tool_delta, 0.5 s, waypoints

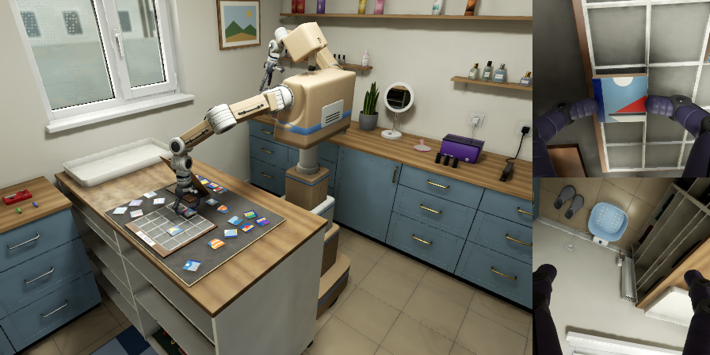R -9 428 1973, -28 96 10, -32 0 -95, 126, tips 0 -74 146, 0 74 147. L -344 790 1164, 0 100 0, -68 0 -74, 42, tips 0 30 131, 0 -29 131. Base. Camera 1675, 0 47 88, 100 0 0

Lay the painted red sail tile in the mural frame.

R500500500500500500500 L500500507500500500485t500480490i500530484 B500500500
